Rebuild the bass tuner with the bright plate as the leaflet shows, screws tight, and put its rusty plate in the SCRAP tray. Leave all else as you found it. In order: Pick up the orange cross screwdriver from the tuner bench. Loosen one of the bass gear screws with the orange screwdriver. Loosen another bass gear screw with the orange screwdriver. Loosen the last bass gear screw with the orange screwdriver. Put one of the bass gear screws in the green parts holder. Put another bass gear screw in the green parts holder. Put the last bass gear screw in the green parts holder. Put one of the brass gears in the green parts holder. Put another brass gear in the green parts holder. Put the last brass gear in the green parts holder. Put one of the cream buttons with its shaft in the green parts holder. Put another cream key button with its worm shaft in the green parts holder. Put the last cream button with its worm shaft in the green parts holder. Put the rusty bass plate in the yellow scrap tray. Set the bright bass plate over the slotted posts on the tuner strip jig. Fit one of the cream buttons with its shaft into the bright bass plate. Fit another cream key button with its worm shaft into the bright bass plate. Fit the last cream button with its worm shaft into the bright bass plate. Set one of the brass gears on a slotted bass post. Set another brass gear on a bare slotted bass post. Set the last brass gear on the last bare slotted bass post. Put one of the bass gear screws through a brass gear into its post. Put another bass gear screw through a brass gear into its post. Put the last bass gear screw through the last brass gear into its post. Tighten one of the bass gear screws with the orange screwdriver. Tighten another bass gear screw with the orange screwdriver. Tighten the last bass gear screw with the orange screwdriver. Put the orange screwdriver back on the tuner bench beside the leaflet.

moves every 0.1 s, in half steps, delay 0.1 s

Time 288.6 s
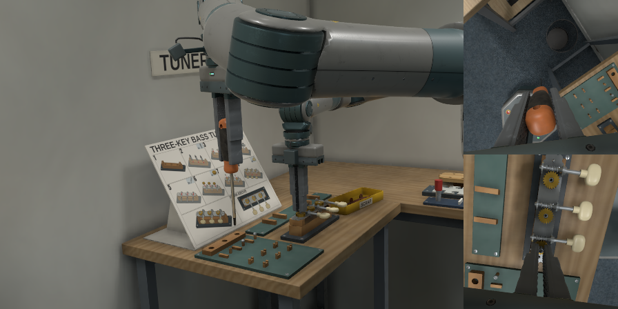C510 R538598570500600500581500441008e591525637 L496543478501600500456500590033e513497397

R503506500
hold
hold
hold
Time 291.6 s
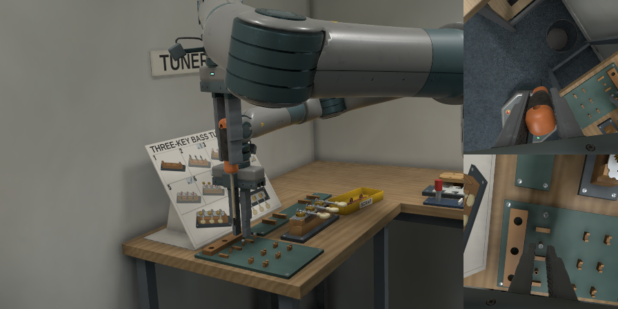C510 R499606552500600500582500442018e566528604 L496543478501600500456500590033e513496397

R503516500
R503510500
hold
hold
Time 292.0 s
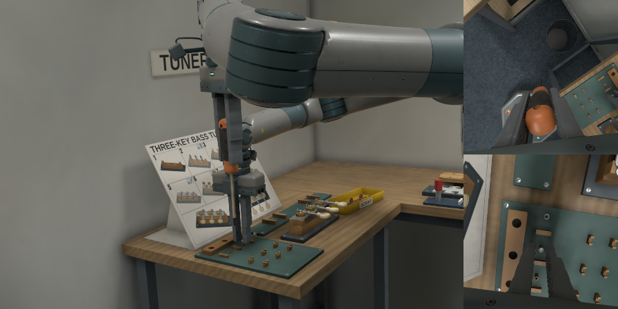C510 R499610552500600500582500442018e567530603 L496543478501600500456500590033e513496397

hold
R503498500498502501482
hold
hold
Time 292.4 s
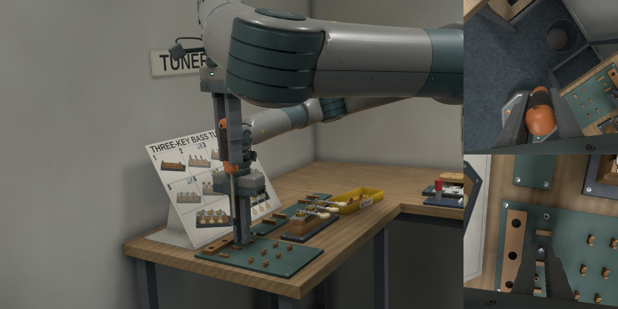C510 R499610552500600500581500442008e567531603 L496543478501600500456500590033e513496397

R503498500500500500500
hold
hold
R503488500
R507474503
